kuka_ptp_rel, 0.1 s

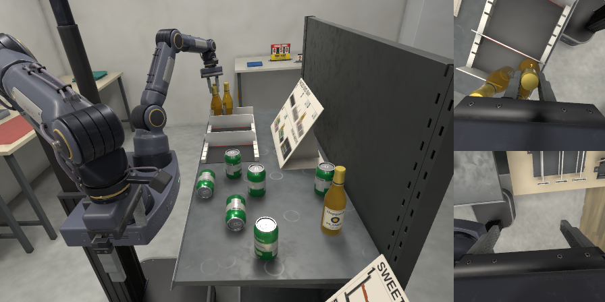R joints 27 -13 -13 103 -19 78 -38, 231 -468 276, 0 0 -100, 0 -100 0, 110. L joints 51 24 -17 63 10 87 -137, 290 626 206, 9 -25 -96, -94 -34 0, 28. Torso joints 575. Base. Camera 444 -797 652, -7 86 -50, 100 4 -7

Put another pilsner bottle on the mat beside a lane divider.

L: PTP_REL {A1 0.02, A2 0.02, A3 0.01, A4 0.10, A5 0.02, A6 -0.14, A7 -0.05}
L: GRIP(40.4)
